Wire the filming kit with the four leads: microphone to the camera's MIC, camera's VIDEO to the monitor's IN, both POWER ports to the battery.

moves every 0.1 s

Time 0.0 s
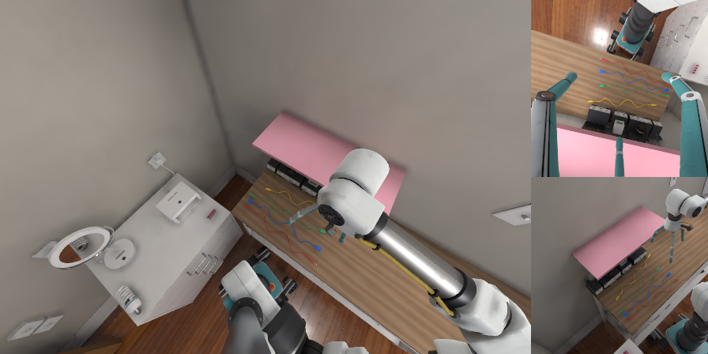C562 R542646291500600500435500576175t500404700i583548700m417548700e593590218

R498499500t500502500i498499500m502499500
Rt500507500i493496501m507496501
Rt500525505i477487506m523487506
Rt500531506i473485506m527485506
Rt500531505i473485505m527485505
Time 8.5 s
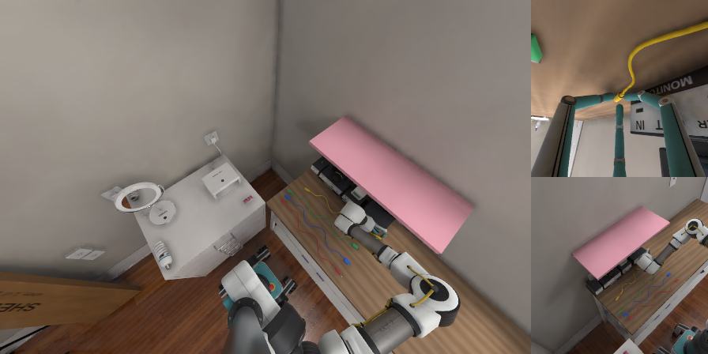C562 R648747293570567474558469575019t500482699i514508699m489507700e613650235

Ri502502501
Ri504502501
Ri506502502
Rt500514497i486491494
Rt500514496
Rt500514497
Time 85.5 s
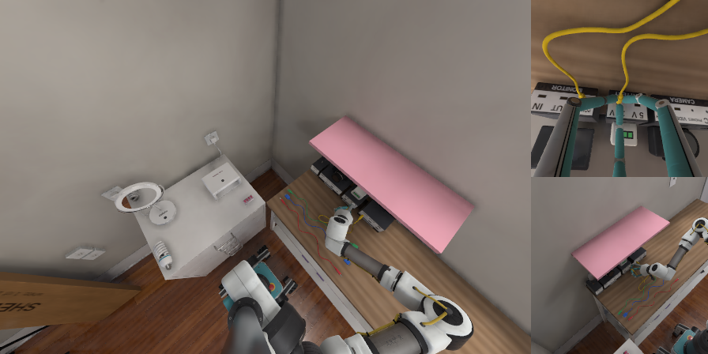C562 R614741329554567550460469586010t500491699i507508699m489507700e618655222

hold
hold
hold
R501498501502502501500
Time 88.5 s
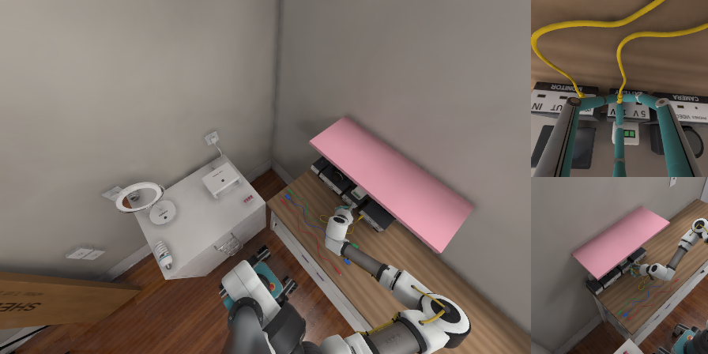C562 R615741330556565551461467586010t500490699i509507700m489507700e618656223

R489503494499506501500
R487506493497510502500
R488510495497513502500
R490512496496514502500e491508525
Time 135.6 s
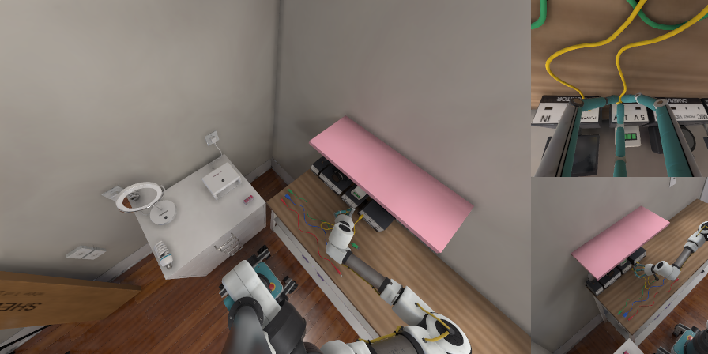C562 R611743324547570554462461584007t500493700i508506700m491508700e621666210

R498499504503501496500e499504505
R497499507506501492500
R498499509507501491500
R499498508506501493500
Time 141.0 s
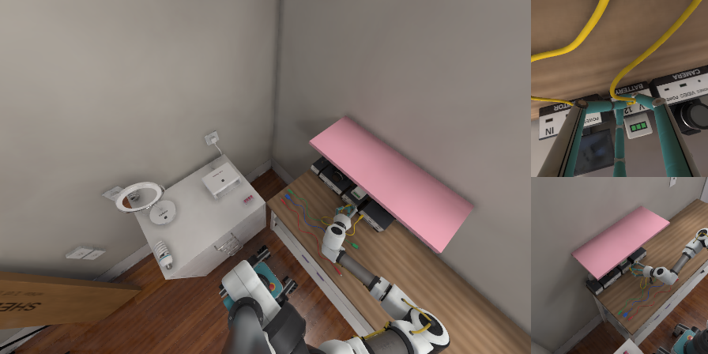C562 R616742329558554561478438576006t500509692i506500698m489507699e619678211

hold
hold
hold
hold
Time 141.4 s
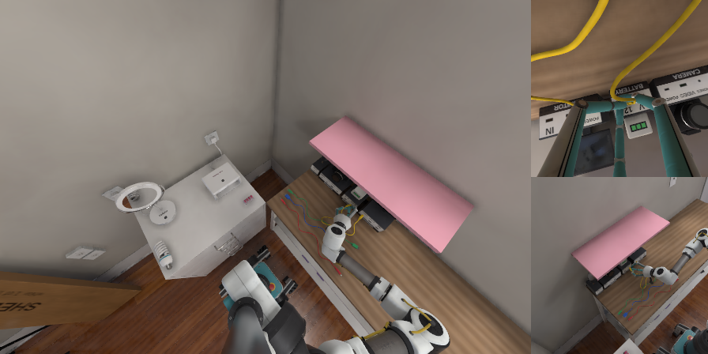C562 R616742329559554561478438576006t500510692i506500698m489507699e619678211

R499500500498500500500
R500500500495499500500
R500501499492498501500
R500502499491498501500
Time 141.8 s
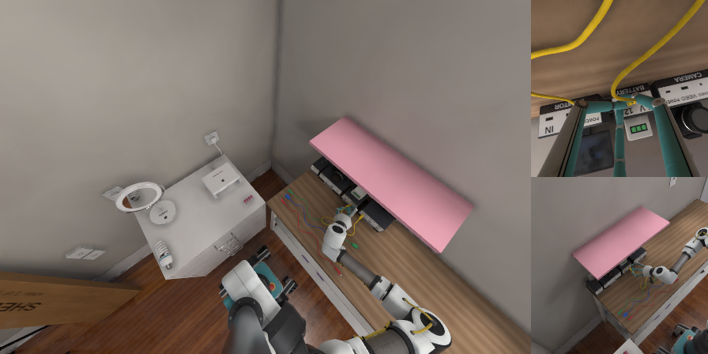C562 R616743328558557558478442579006t500510692i505500698m489507699e619677212

R499503498490498501500
R499503498489498501500
R498502498489498501500
R497502498489498502500
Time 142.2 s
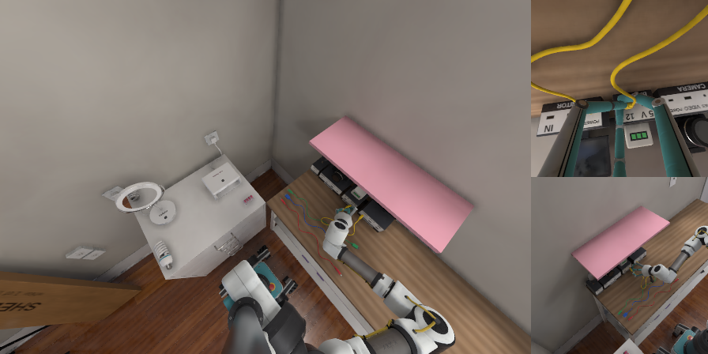C562 R616744327556563553476450584006t500510692i505500698m489507699e619673214

R496502497489498502500
R495502497489498501500e501486508
R494503496490498501500e500487509
R493503496490498501500
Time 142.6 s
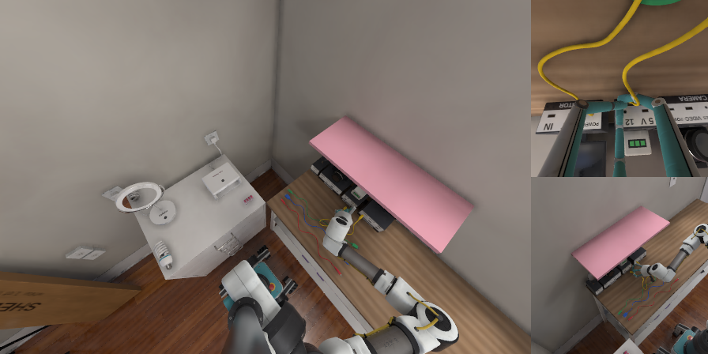C562 R614746326553571546475461589006t500510692i505499698m489507699e619669216

R493503496492498501500
R494502497494499501500
hold
hold
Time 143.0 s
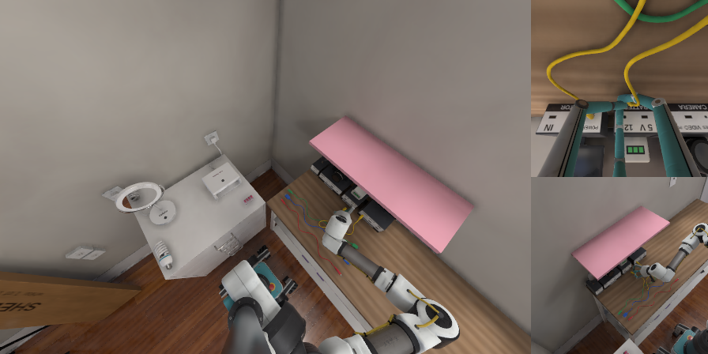C562 R613747324552574542474467591006t500510692i505499698m489507699e619667219

hold
hold
Rt500485506i508508501m490505500
hold
Rt500485505i508509501
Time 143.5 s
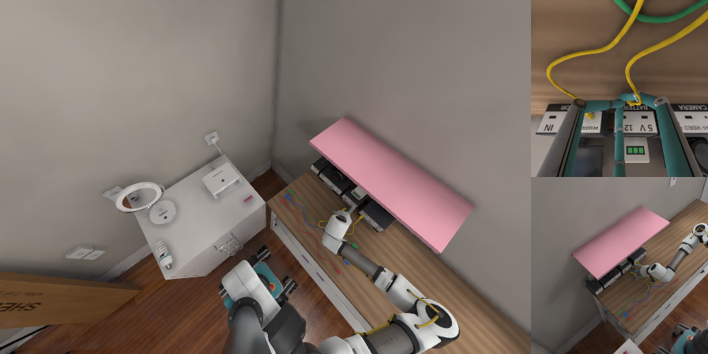C562 R613747324552574542474467591010t500500696i511504699m482511699e619667219

Rt500488502i508507501
Rt500489502
Rt500488502
Rt500489501i503502500
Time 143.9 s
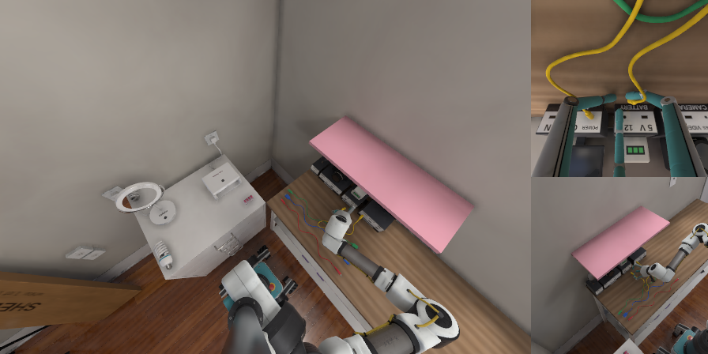C562 R613747324552574542474467591027t500485699i518510699m479512700e619667219

Ri504502500
Ri505502500
Rt500496501i505501501
Rt500496501
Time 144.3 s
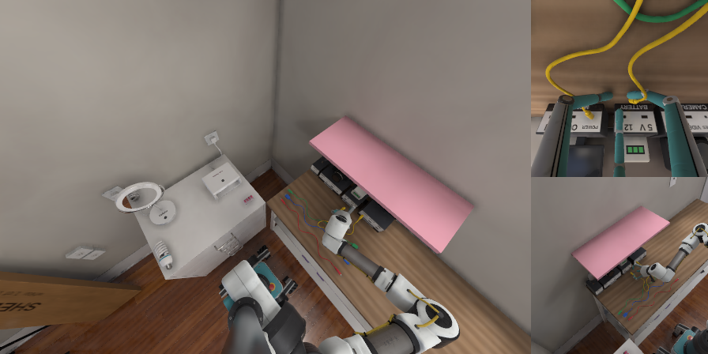C562 R613747324552574542474467591033t500478699i520512699m479512700e619667219

Rt500495501i503500501
Ri501499501
Ri500498501
Rt500498501i498497501
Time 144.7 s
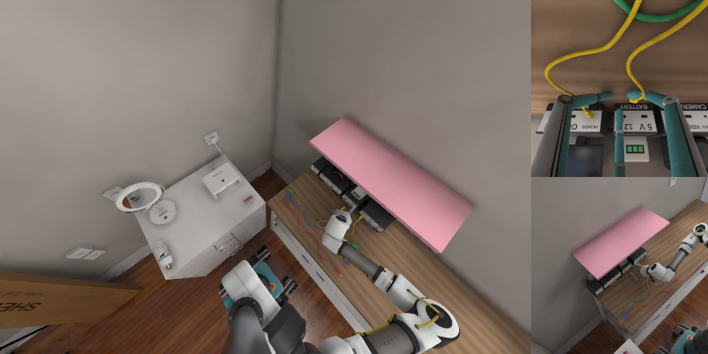C562 R613747325552574542474467591035t500476700i520512700m479512700e619667219

R497500499
R492498497
R486498497t500502499i500502498
R480498498t500503499
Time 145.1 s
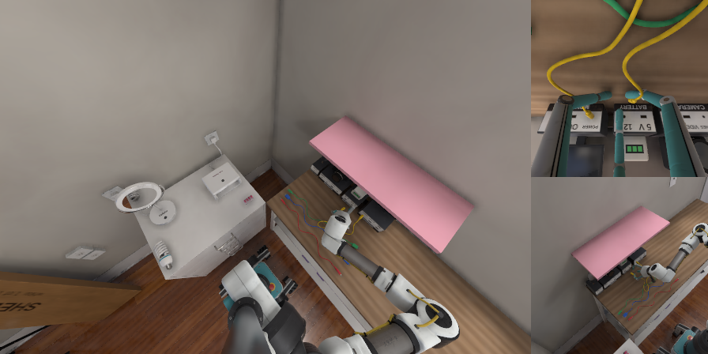C562 R611747324552574542474467591033t500477700i519509700m479512700e619667219

R478498502t500504499i501502499
R481498504t500501500
R487498504t500499500
hold
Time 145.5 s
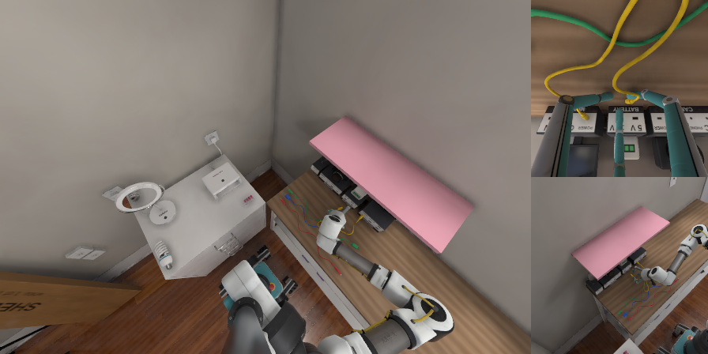C562 R605746324552574542474467591032t500479699i519512699m479512700e618668222

hold
hold
hold
R496498502
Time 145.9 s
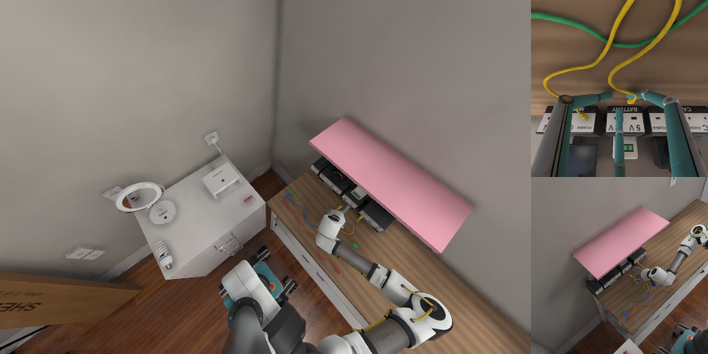C562 R605746325552574542474467591033t500478699i520512699m479512700e618668223

R494498503
R494498503
hold
hold
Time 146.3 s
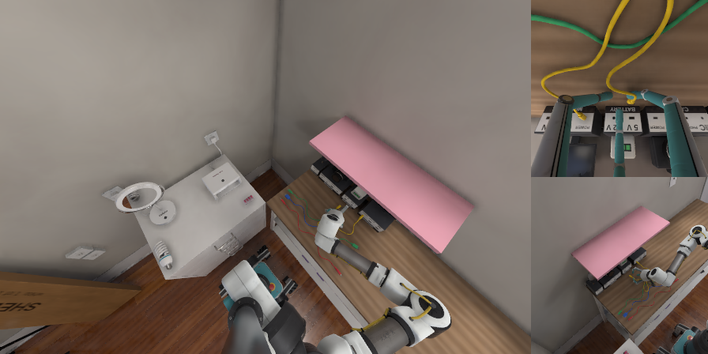C562 R604746325552574542474467591033t500478699i520512699m479512700e617668224

hold
hold
hold
hold
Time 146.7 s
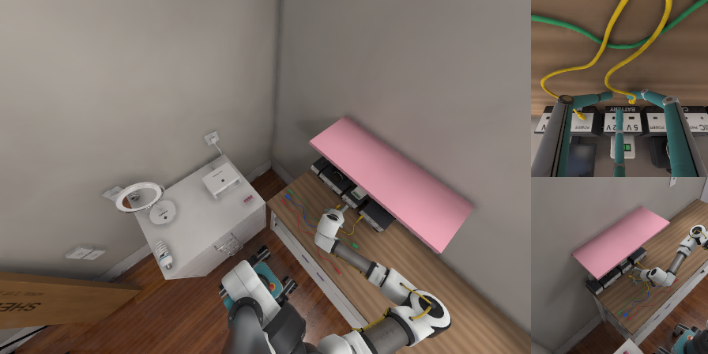C562 R604746325552574542474467591033t500478699i520512699m479512700e617668224

hold
R494499505
R490500509
R487500513
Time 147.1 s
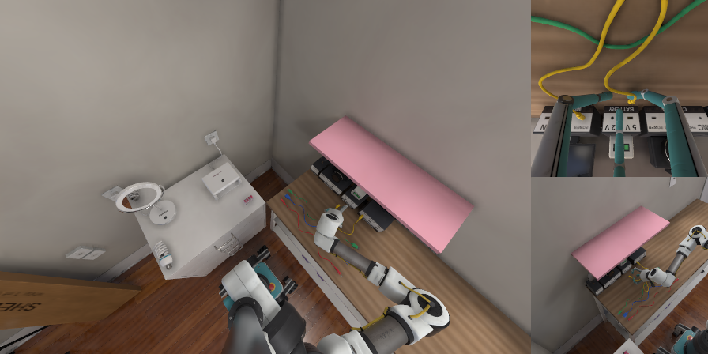C562 R602746327552574542474467591033t500478699i520512699m479512700e616669225

R487499512
R490499509
hold
hold
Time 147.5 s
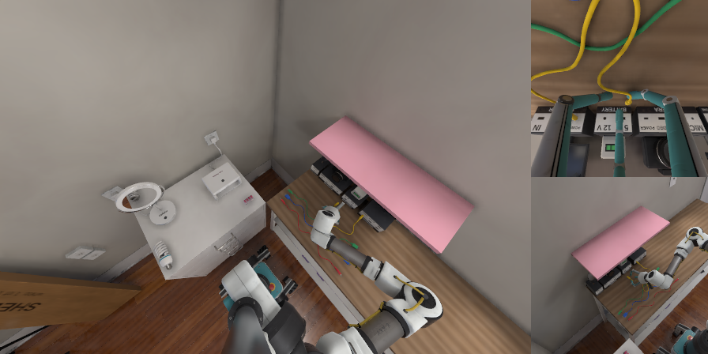C562 R599746330552574542474467591033t500478699i520512699m479512700e615670229

hold
hold
hold
hold
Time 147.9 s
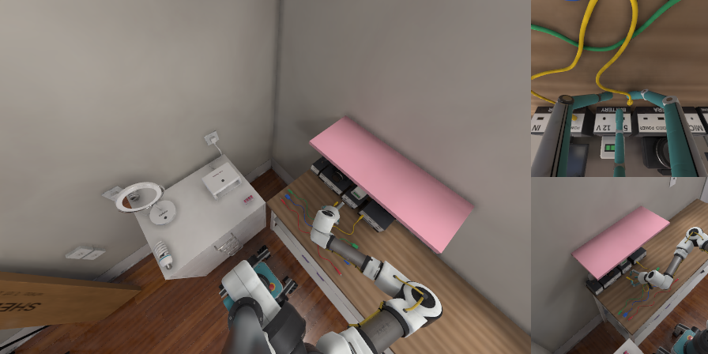C562 R599746330552574542474467591033t500478699i520512699m479512700e615670229

hold
hold
R494499506
R490499512
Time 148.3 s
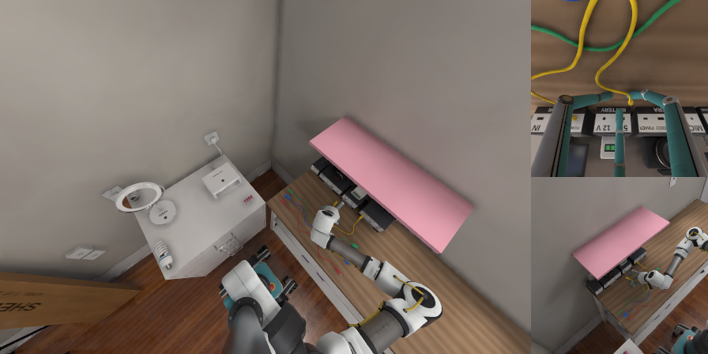C562 R599746330552574542474467591033t500478699i520512699m479512700e615670230

R489499512e495499513
hold
hold
hold
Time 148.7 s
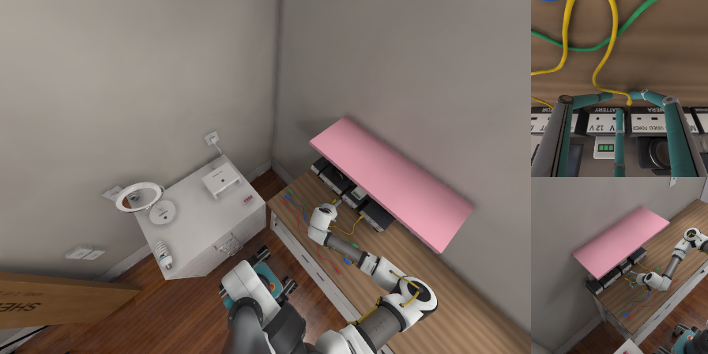C562 R597746333552574542474467591033t500478699i520512699m479512700e613670233

hold
hold
hold
R491499504
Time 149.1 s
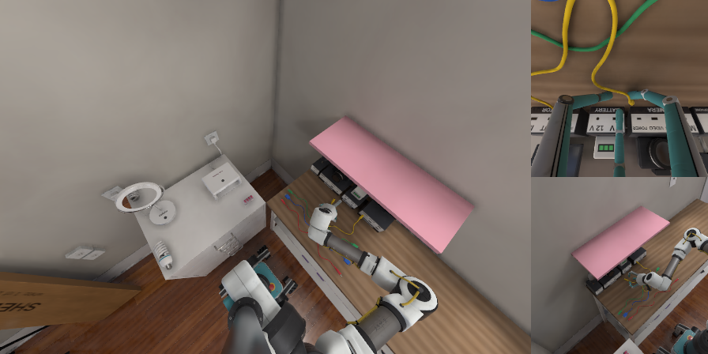C562 R597746333552574542474467591033t500478699i520512699m479512700e613670233

R484499507
R483500508
hold
hold
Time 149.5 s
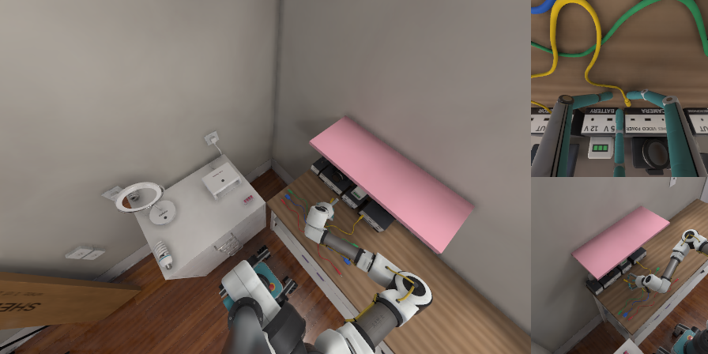C562 R593747335552574542474467591033t500478699i520512699m479512700e612671237

hold
hold
R499493500501497498500
R498487501502494496500
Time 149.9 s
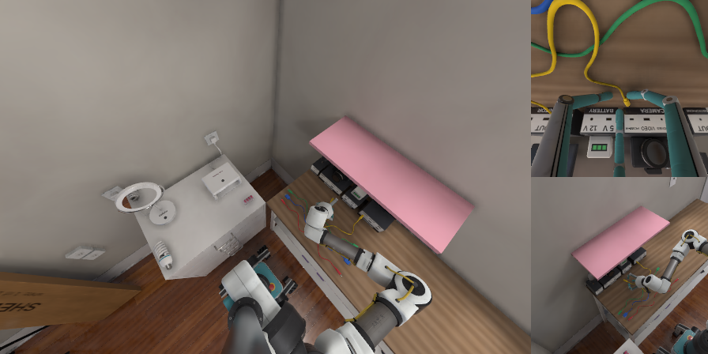C562 R592746335552574543473467590033t500478699i520512699m479512700e611671237

R499482503503490493500
R499481505504486490500
R499485506505485489500e506490489
R499489506505486490500
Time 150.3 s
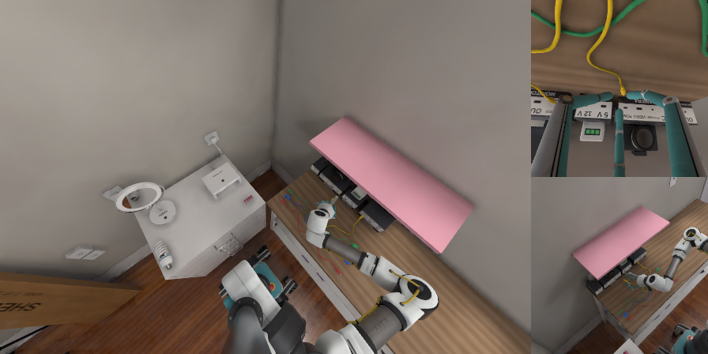C562 R593740337552566554457466584033t500478699i520512699m479512700e613668234

R499494505504489492500
R500496503502492494500
hold
R499498501
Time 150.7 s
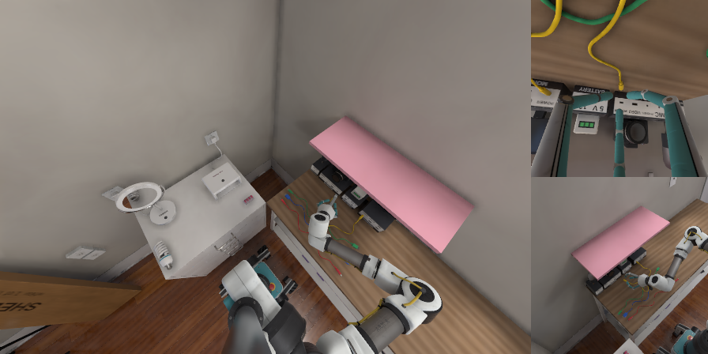C562 R593739339551562560448467579033t500478699i520512699m479512700e614667232

hold
hold
Rt500511500i490494500
hold
hold
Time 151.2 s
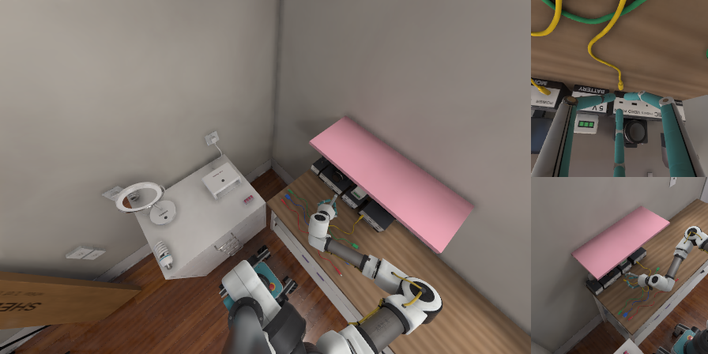C562 R593739339551561560448467579022t500487699i512507699m479512700e614667232

Ri497498500
hold
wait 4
R499504500501499500500
R499510500
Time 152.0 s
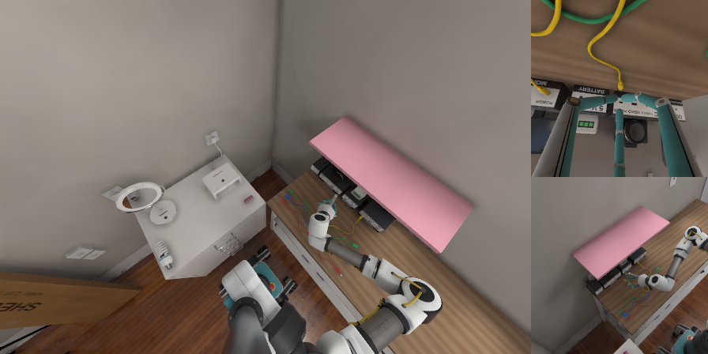C562 R593739339551561560447467578018t500489699i509505699m479512700e614667232

R499516500
R499518500
R498517500
R499514501
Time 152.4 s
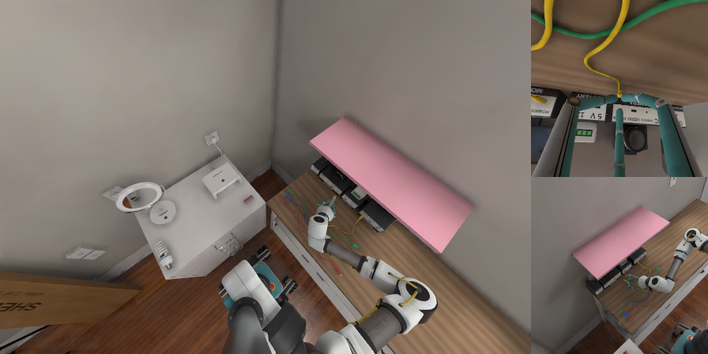C562 R593745339551561561447466578018t500489699i509505699m479512700e614671232

R501510503
R503506506e500500502
R503503506
R502503504
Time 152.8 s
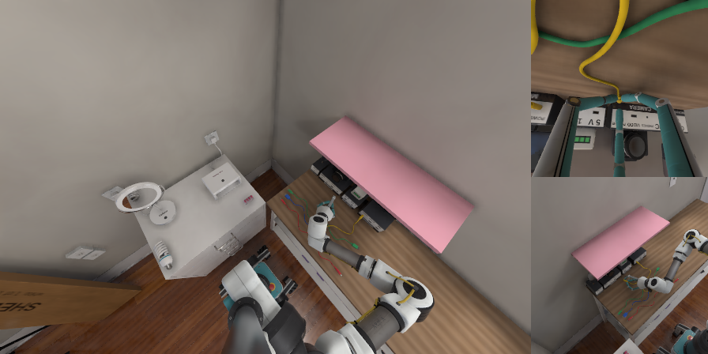C562 R593748340551561561447466578018t500489699i509505699m479512700e613672233

hold
hold
Ri501500501
Ri502499501
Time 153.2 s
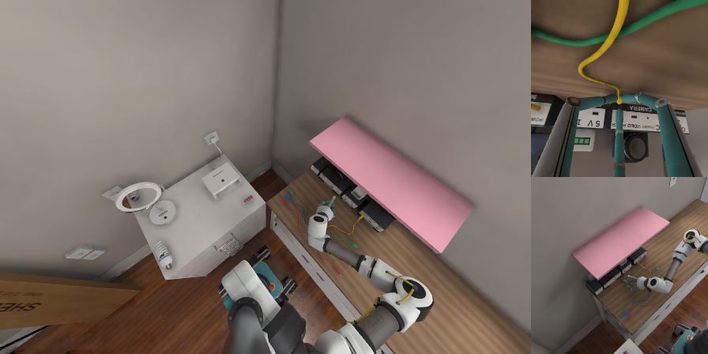C562 R594748341551561561447466578017t500489699i508506699m479512700e613672233

Rt500500501i503499502
Ri504499502
Ri505498501
R500501501i506498501
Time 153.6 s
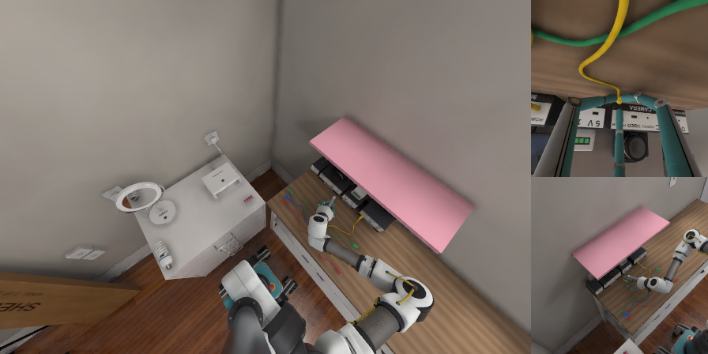C562 R594748341551561561447466578018t500489700i509506700m479512700e613672233

Rt500500499
Ri507498500
Ri508498500
hold
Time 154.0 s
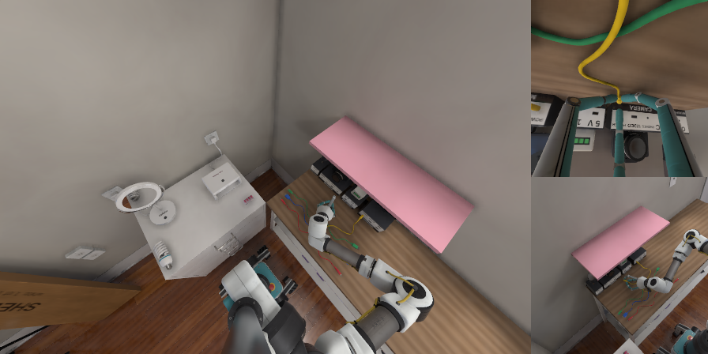C562 R594748341551561561447466578018t500489699i509505699m479512700e613672233

Ri508498502
Ri507497502
Rt500508498i504498502
Ri492493496
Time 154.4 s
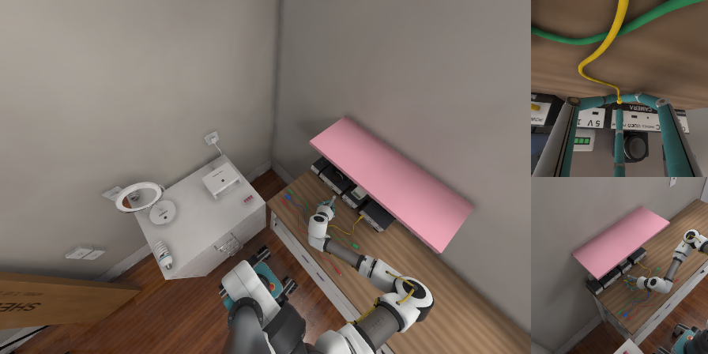C562 R594748341551561561447466578017t500490699i509505699m479512700e613672233

Rt500508498
Rt500508498
Ri494493497
hold
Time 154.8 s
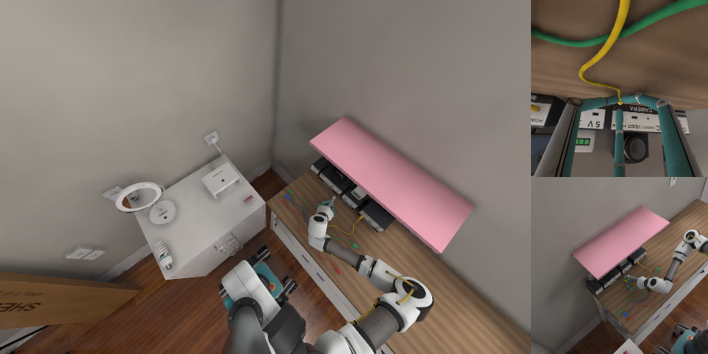C562 R594748341551561561447466578014t500494698i507506698m479512700e613672233

hold
hold
Ri495492497
hold
hold
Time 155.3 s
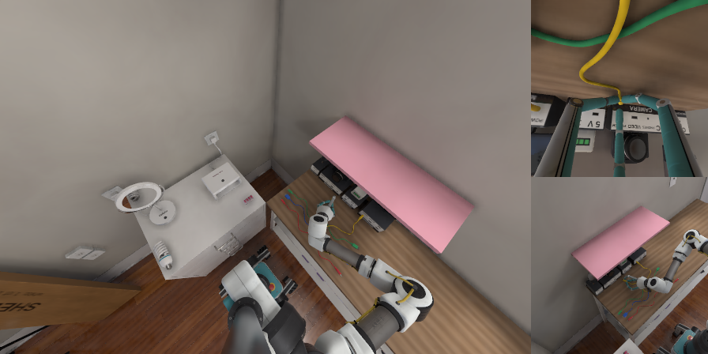C562 R594748341551561561447466578014t500494698i508507698m479512700e613672233

R499497501
R499493500
R500486498500501501500
R502479494500502501500
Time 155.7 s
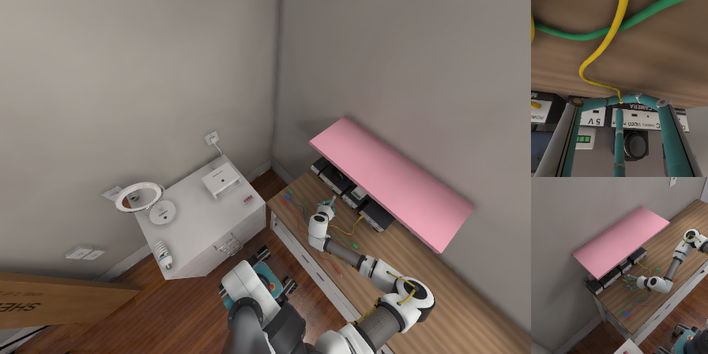C562 R594746341551561561447466578014t500495698i508507698m479512700e613671233

R507472488499504502500
R511468482499506503500e510479482
R516467477499507504500e511477477
R519470473499508504500e512478472
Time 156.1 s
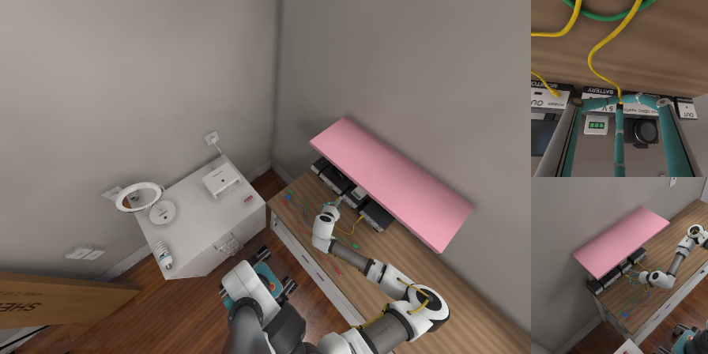C562 R598737335552564557453465581014t500495698i508507698m479512700e616666228

R522473471499508504500e511482469
R524476470499509504500e511484467
R526479470499509504500e510486465
R528482470499508504500e509487463
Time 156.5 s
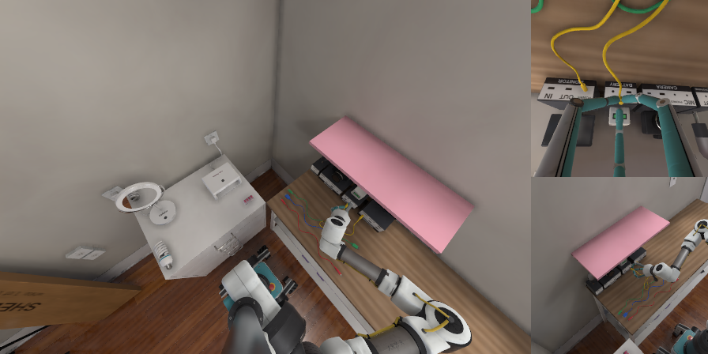C562 R607730325554567551463464586014t500495698i508507698m479512700e620660218

R531486472499508504500e508489462
R534489475499507504500e507491462
R537494485500506503500e505493470
R539497495500504502500
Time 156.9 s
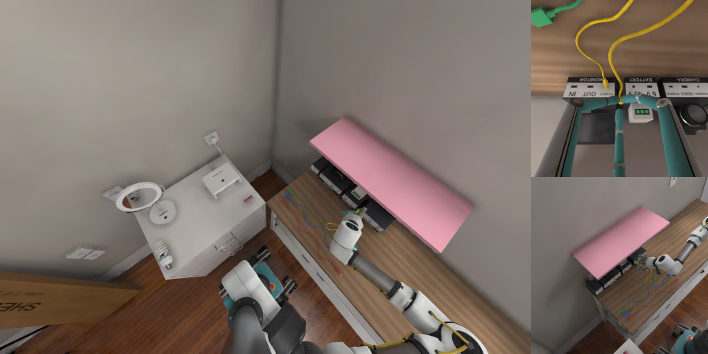C562 R618727318555569547471463588014t500495698i508507698m479512700e622657207

R535501505
R529504510
R520506511
R513507509
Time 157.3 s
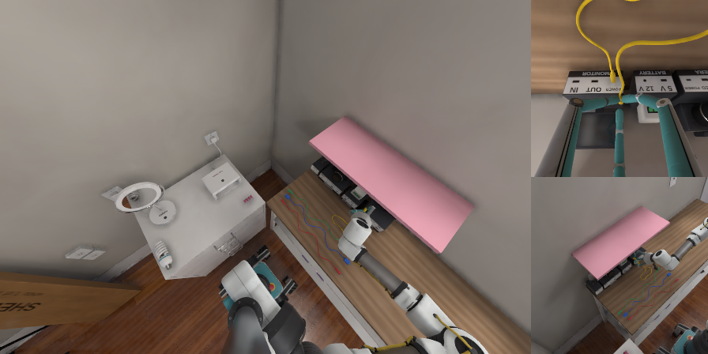C562 R627728320555570546473463589014t500495698i508507698m479512700e622656205

R507507505
R503506503
hold
hold
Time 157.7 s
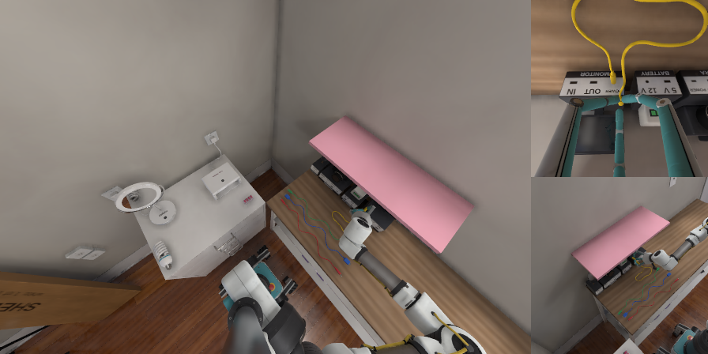C562 R629731321555570546472463589014t500495698i508507698m479512700e622658205

hold
hold
hold
hold
Rm504498501
